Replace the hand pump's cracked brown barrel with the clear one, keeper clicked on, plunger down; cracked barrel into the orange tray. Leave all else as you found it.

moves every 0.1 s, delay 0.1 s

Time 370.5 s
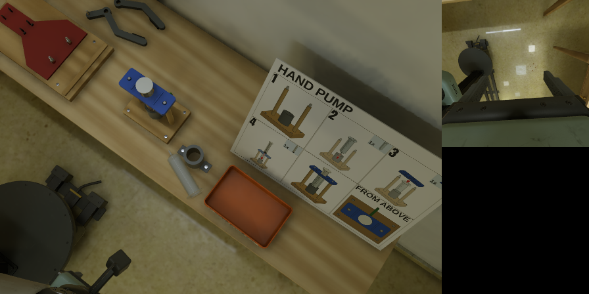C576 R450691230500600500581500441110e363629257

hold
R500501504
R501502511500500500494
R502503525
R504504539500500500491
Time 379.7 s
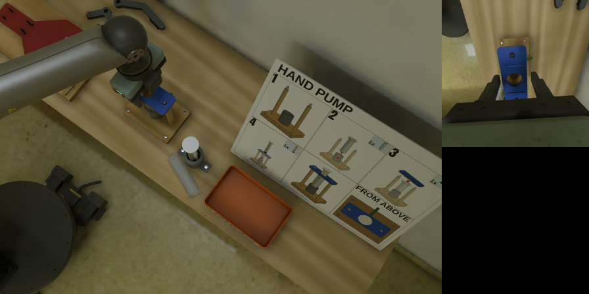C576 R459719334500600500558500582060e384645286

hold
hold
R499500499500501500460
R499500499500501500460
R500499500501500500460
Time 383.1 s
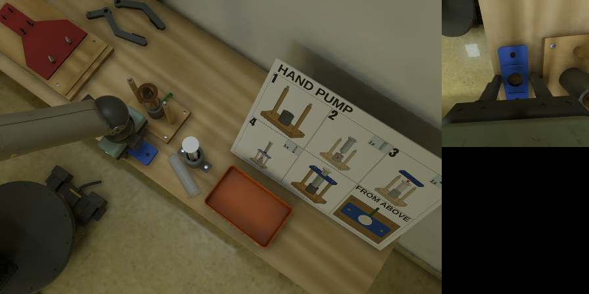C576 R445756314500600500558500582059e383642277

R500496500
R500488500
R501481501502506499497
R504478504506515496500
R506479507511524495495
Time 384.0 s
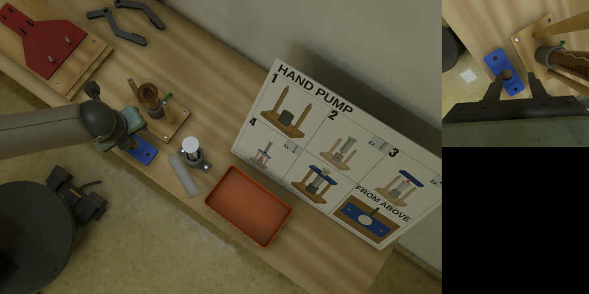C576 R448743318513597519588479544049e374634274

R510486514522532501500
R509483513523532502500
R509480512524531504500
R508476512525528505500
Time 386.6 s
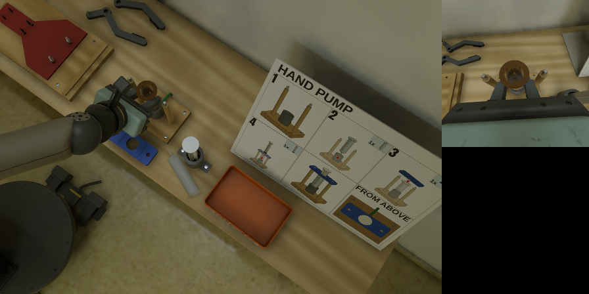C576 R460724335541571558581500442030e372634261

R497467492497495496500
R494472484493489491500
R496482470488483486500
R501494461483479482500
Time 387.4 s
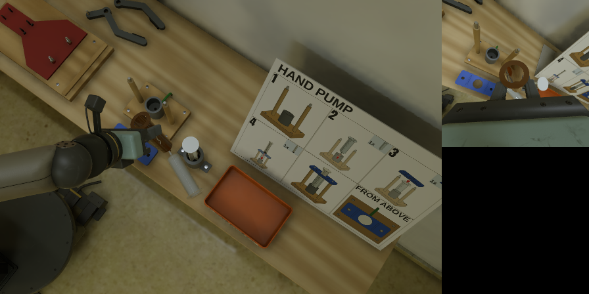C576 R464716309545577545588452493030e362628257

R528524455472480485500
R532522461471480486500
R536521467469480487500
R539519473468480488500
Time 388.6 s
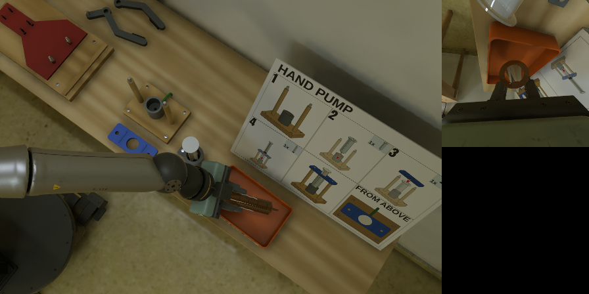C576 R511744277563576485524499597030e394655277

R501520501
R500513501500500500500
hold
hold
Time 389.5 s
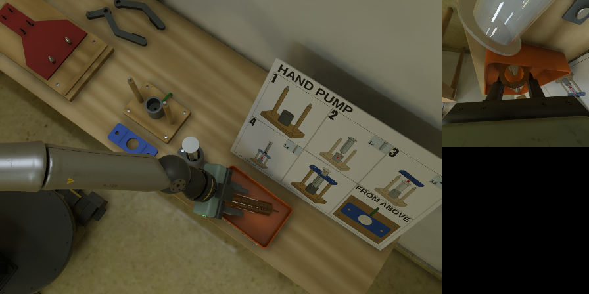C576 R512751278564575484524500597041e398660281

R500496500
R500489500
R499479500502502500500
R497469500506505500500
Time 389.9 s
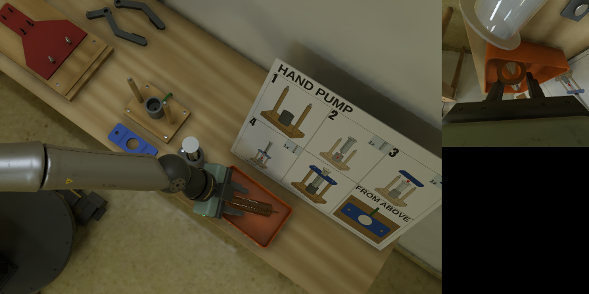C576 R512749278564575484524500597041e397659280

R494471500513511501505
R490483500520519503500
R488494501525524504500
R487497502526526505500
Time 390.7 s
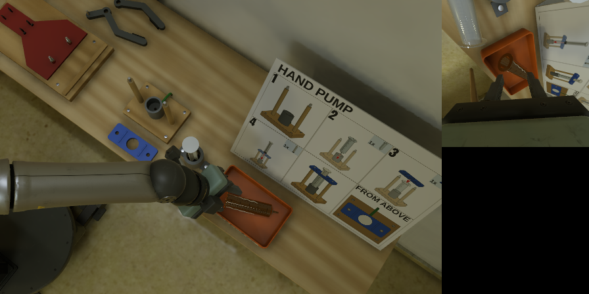C576 R503737278550587498573459554046e391650270

R489499501522529508500
R489499501521529509500
R490499502520529511500
R490499502519529512500
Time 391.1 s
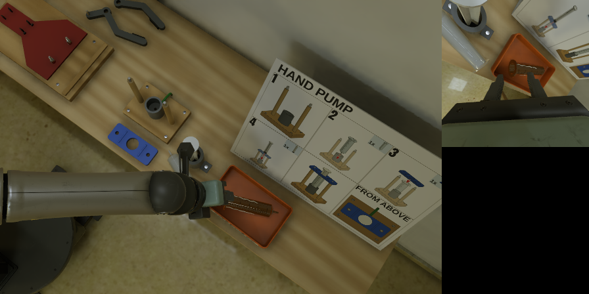C576 R498736278540591508592460501046e391650267

R491500502518530512500
R492501501517530513500
R493501502516530514500
R493500502515530515500
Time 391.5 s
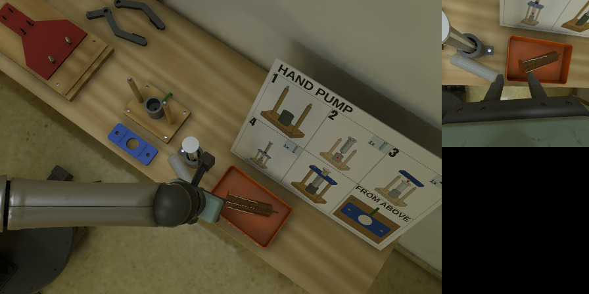C576 R494736279528594518586484451046e392651266

R494500503514530516500
R494502503513530517500
R494502503512531518500
R493501502511531519500
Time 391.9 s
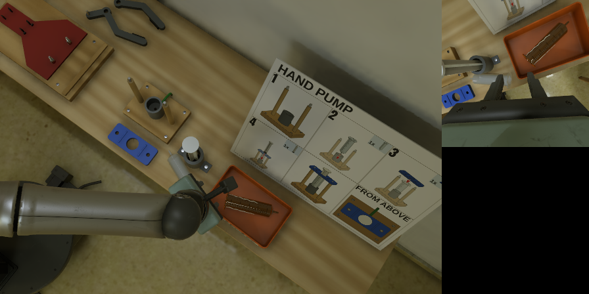C576 R491736280517595527559512420046e395655266

R494501502510530519500
R493502503509530520500
R493503504508530521500
R492503505507529521500
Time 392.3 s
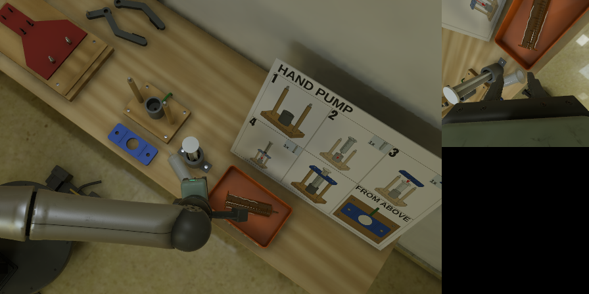C576 R488737281504592538503538408046e398660266

R491503505506529522500
R490503506505529523500
R490503506504528524500
R490504506503527524500
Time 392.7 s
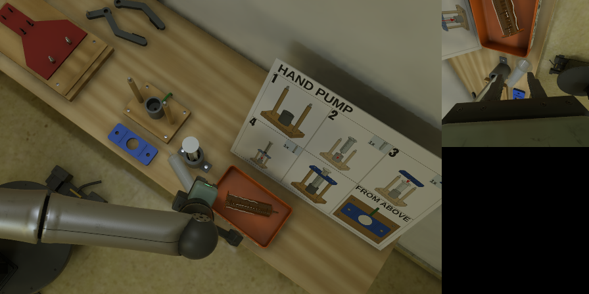C576 R484738284492588547450538422046e401665266

R491504505502522520500
R493503504502515514500
R496502503501509509500
hold
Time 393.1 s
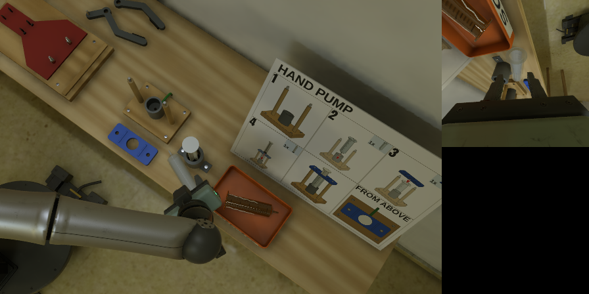C576 R480740286484582554419520446046e403668266

hold
hold
hold
R500507502
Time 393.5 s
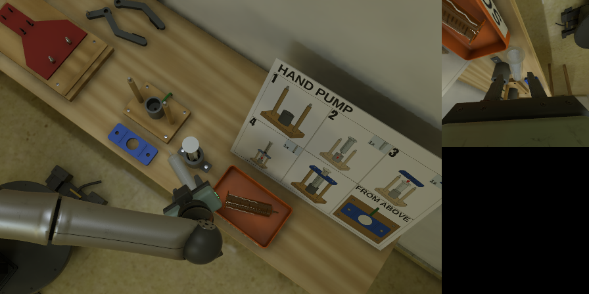C576 R480740286483582555416517448046e403669266

R500515504
R499522507
R499525508500499500500
R500521507
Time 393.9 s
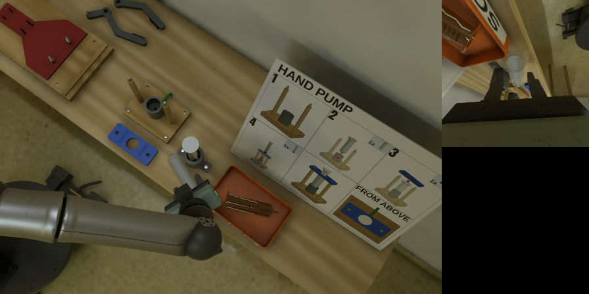C576 R480746288483582555416517448046e404671266

R500514505
R499507502
hold
hold
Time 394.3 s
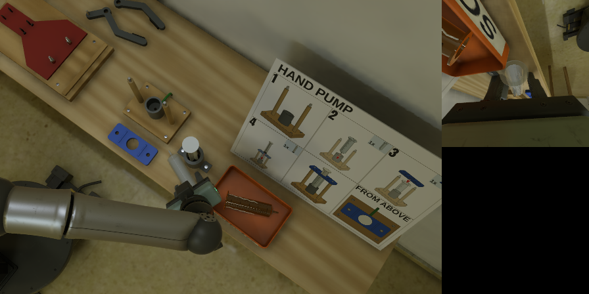C576 R480753290482582555417517447046e406673267

hold
R501500500500500500460
R500500500500500500460
R500500500500500500470
hold
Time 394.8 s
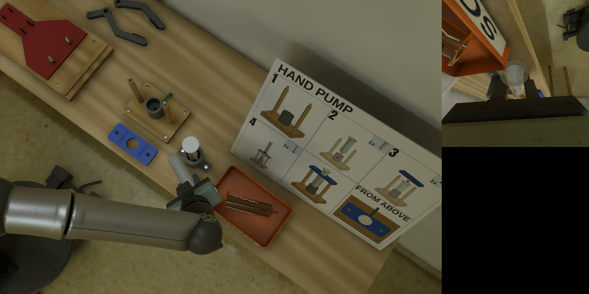C576 R480753290482582555417517447030e406673267

R500499500
R500493498
R499487497501499499500
R494483500502493492500
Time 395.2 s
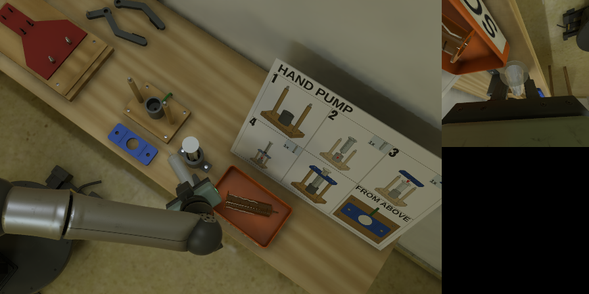C576 R480751290482582555417518447030e405673267

R489481507504486484500
R485481513504481478500
R482483517504478475500
R481483519504476473500
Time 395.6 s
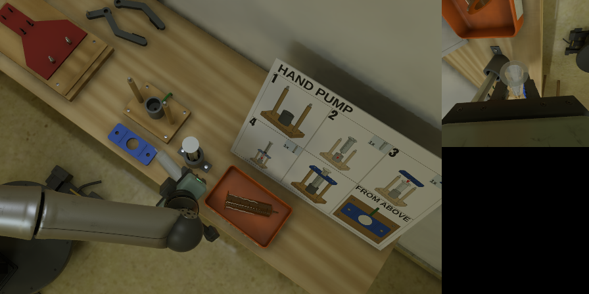C576 R474743293491582557439541432030e399660267

R481482520503476472500
R482480523502477471500
R482476528501478470500
R483473532499479470500
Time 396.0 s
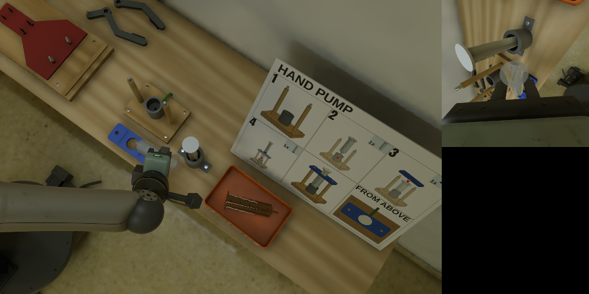C576 R466734303507580560489560421030e386644266

R483470536498480470500
R485468538498481469500
R489469538497481468500
R494474534495481469500
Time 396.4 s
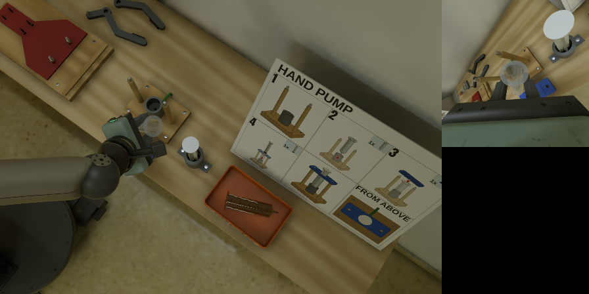C576 R459721319525574562540551424030e370632266

R499480530493482469500
R503486525492484470500
R505491521492485473500
R504502514494489481500e505504494
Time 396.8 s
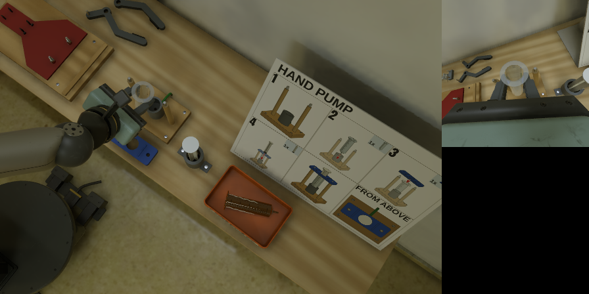C576 R459713332541566563575515436030e363628266

R503513507496494488500e510507492
R501517504499497494500
R501515501
R500509500500500500500
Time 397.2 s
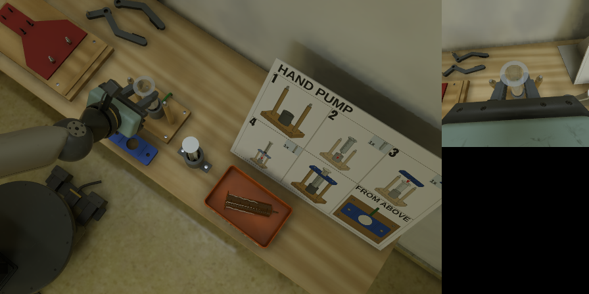C576 R460718335546561564581500442030e367630262

hold
hold
hold
R500501500
R499502499
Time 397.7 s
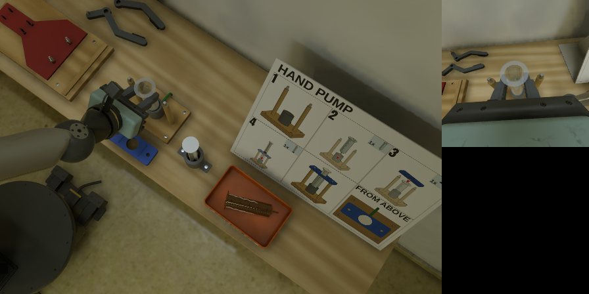C576 R460720335546562564581500442030e369631261

R499504499
R500504500
hold
R501501501
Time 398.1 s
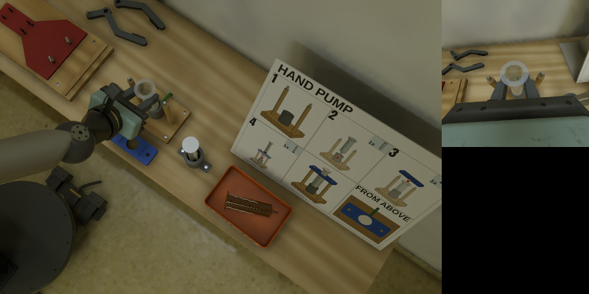C576 R460721335546562564581500442030e369632260

R502502502
R501504501
R500505500
R499505499
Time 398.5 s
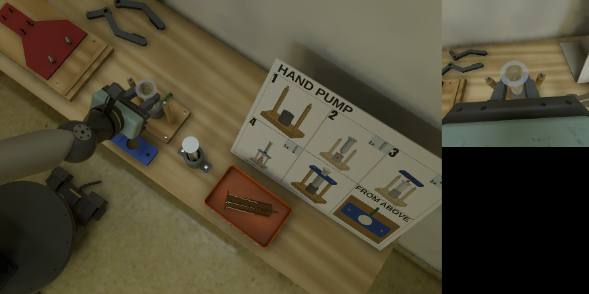C576 R460722335546562564581500442030e370633260

R499505499
R500505499
R500506500
R500506500
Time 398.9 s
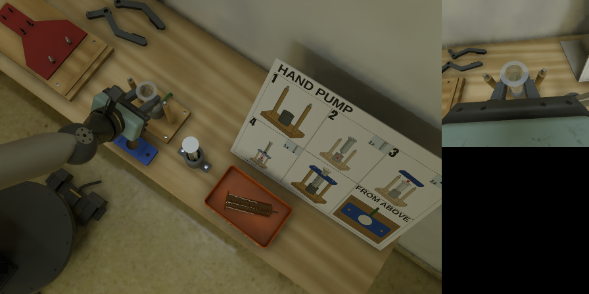C576 R460724335546561564581500442030e372634258

R500506500
R500506500
R499505500
R499505500
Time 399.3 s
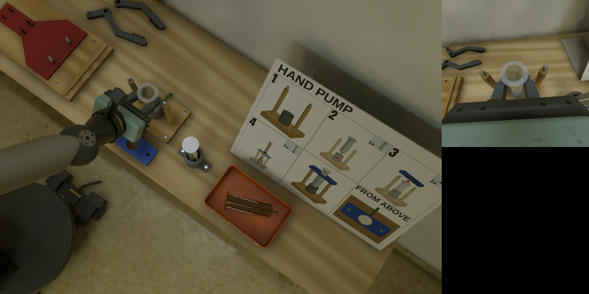C576 R460727335546562564581500442030e374636257

hold
hold
R500501500499500500514
R499499499
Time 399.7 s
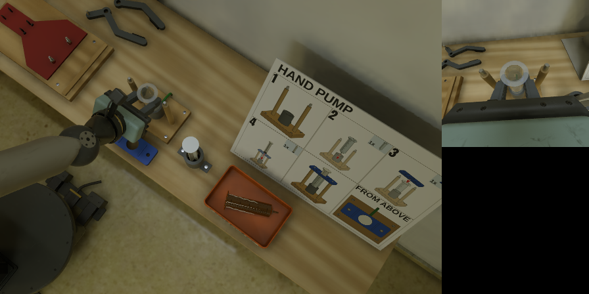C576 R460728335546561564581500442030e375637255

R497495495
R493491491
R488487483497498499500
R485485478493494498505
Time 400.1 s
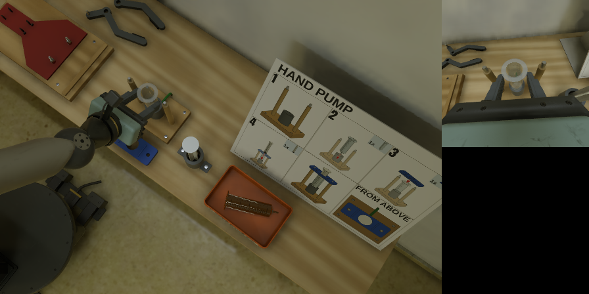C576 R459726333546562564581500442044e372634256

R487495483484488496500
R493508490477482494504
R495516493474478494500
R495518492474476495504
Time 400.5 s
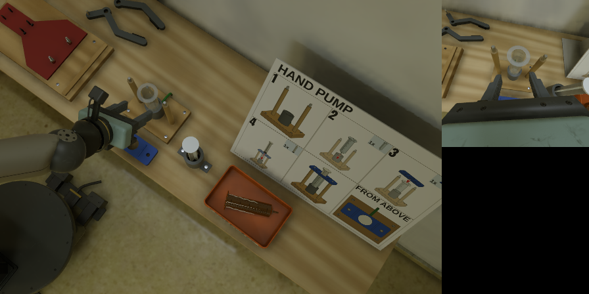C576 R453725325538575555591480464053e363628264

R494521491475474496500
R493523490475473497505
R492524489477472498500
R491524489478471500500
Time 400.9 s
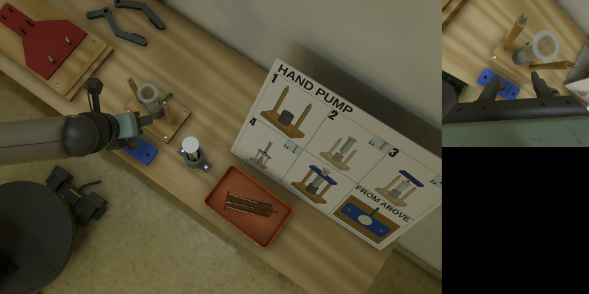C576 R450734321525590536594469512062e366629273

R492523488479471502500
R492521491480470504500
R493519491482470505500
R494517491484472506500
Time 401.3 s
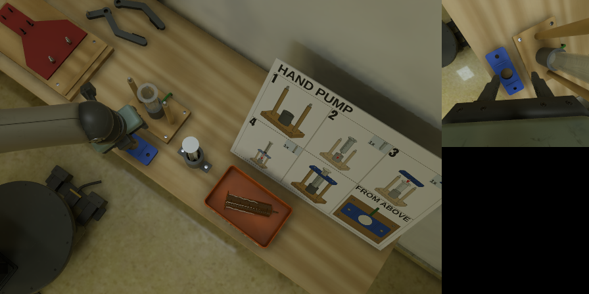C576 R447743317511598517581481555062e372634279

R495512493489479506500
R497508497493487504500
R498504498496494502500
hold
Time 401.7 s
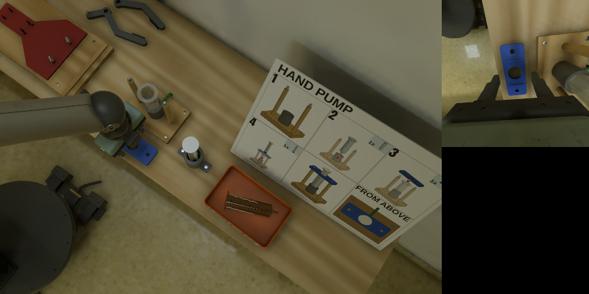C576 R445749314500600500558500581062e377638283

hold
hold
R500506501
R500513501
R500516500
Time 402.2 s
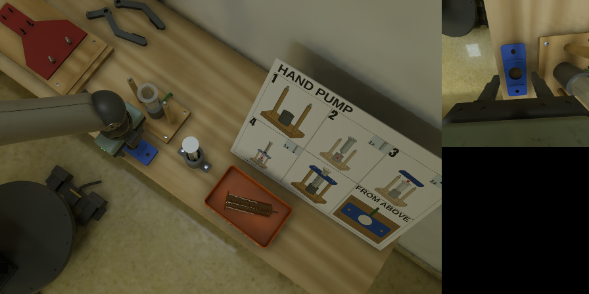C576 R445750314500600500558500581062e378639283

R500515500
R500509500
R500503500
hold
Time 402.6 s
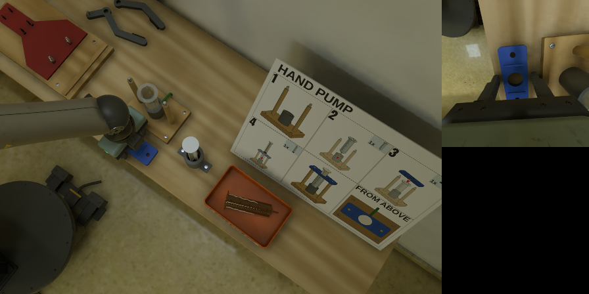C576 R445756314500600500558500581062e381641284

hold
R500500500500499500460
R500500500500499500460
R500500500500500500460
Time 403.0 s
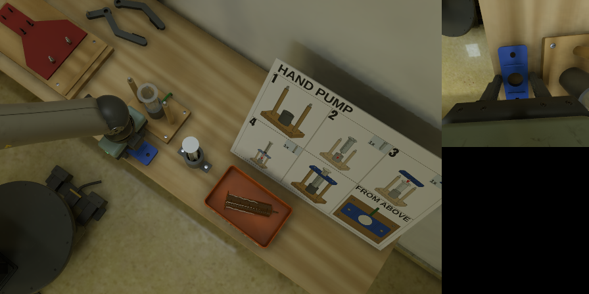C576 R445756314500600500558500582056e381641284

R500500500500500500490
R500496500500500500490
R500490500500500500490
R500478501
R501464502
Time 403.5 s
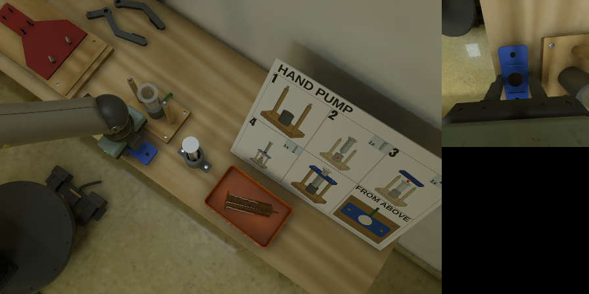C576 R445754314500600500558500582047e380640284

R503453504
R505448508
R507446511
R508446512
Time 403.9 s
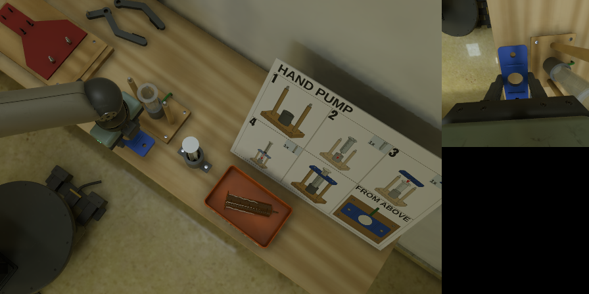C576 R446735316500600500558500582047e373635282

R513452519
R521464529
R525480533500501500500
R522493530
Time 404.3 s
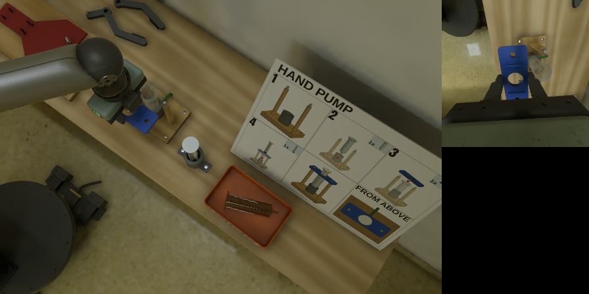C576 R452714325500600500558500582047e373636285

R515502520
R508509510
R503509503
hold
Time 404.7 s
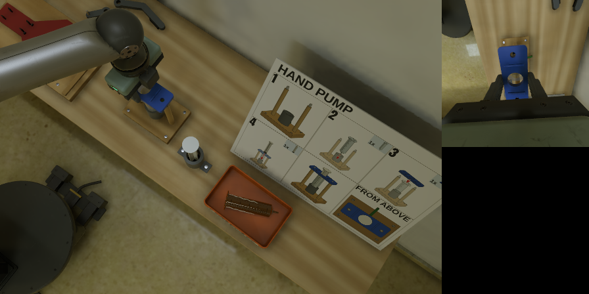C576 R459713334500600500558500581047e380643291

hold
hold
hold
R500501500
R501504500
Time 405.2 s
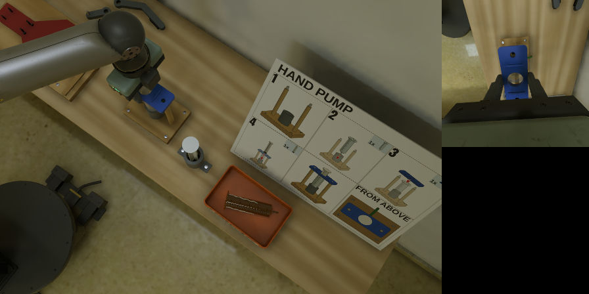C576 R459715334500600500558500581047e380643291

R501506500
R500507500
R499508500
R500510500
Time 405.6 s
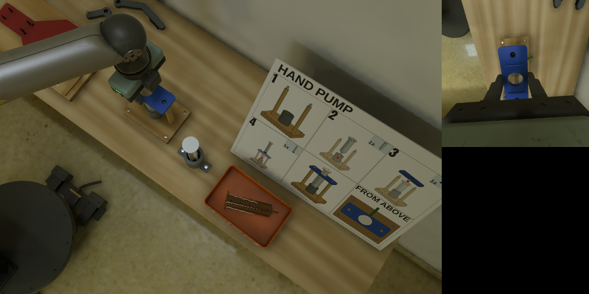C576 R459717334500600500558500581047e381643291

R500511500
R500512500
R500515500
R500515500
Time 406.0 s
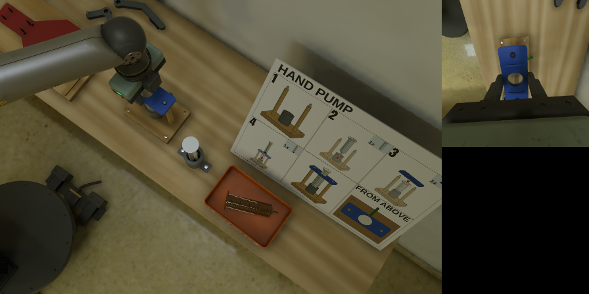C576 R459719334500600500558500581047e381643291

R500514500
R500510500
R500505500
R500502500
R500499500
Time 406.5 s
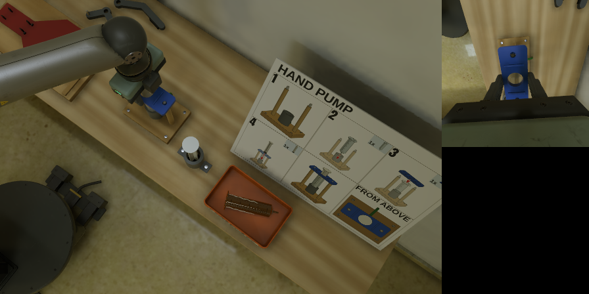C576 R459719334500600500558500581047e381644291

R500498500
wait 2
R500499500500499500511
hold
R500493500
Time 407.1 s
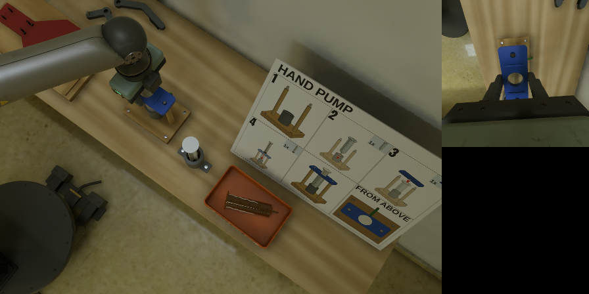C576 R459719334500600500558500581049e381643291

R501488499
R505485493
R512485485
R519491473
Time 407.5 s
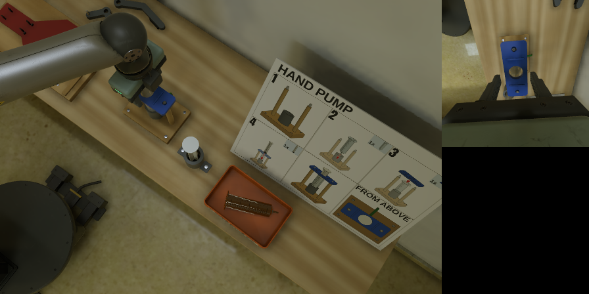C576 R461713332500600500558500582058e381643291

R525498463
R529503456
R530506456500501500500
R531510464
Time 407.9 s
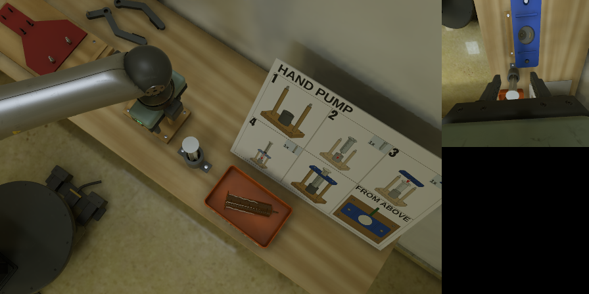C576 R471712318500600500558500582058e386647285

R530514474500500500500
R520520485
R509523492
R503520498
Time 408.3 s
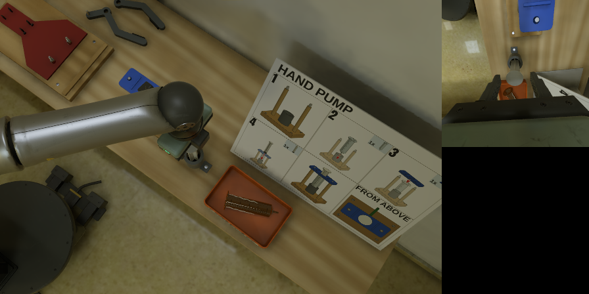C576 R483720305500600500558500581058e395657282

R501516500
R500509500
R500502500
hold
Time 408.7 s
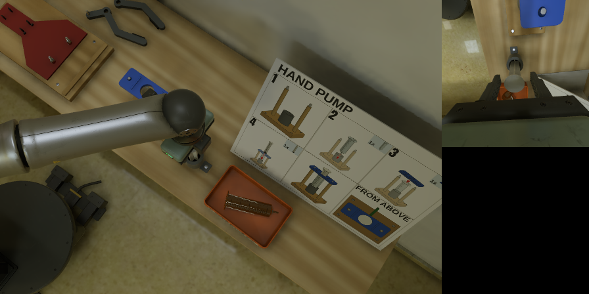C576 R483725305500600500558500581058e396658281

hold
R499500500
R498500500500500500460
R499500500500500500460
R500500500500500500460
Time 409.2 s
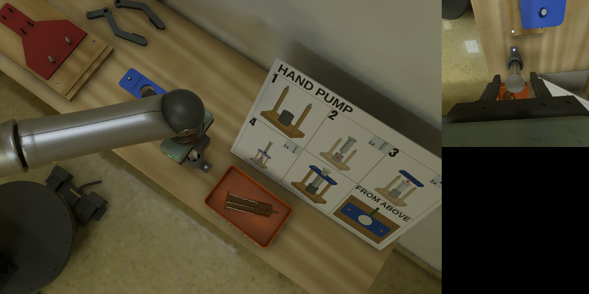C576 R483725305500600500558500581046e396658281

R500500500500500500490
R500499500500500500490
R500493500500500500490
R500485500
